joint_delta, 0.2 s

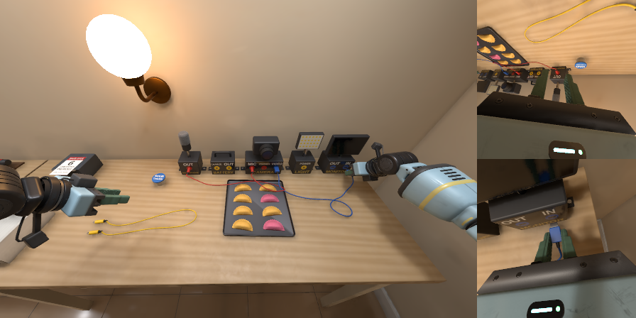R joints 73 54 -55 65 66 -50 7, 655 -501 868, 57 1 -82, 1 -100 0, 19. L joints 69 90 -53 134 76 -51 20, 429 329 1014, 53 -30 -79, 48 88 -1, 32. Torso joints 457. Base. Head 0 41. Camera 167 0 1381, 75 0 -66, 0 -100 0

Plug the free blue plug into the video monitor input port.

R507488500482500499491481 B500500500
